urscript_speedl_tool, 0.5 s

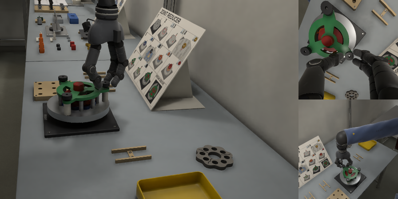R -101 333 853, 0 100 0, 63 0 77, 26, tips 0 -25 176, 15 24 178, -15 24 177. Base. Camera 450, 3 41 91, 100 -8 0

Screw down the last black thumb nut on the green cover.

speedl(in_tool([-0.004, 0.002, -0.001, 0.00, 0.01, -1.78]), a=5)
rq_move(210)
set_thumb([0.000, 0.000, 0.000])
set_index([0.000, 0.000, 0.000])
set_middle([0.000, 0.000, 0.000])
set_base([0.000, 0.000, 0.000])
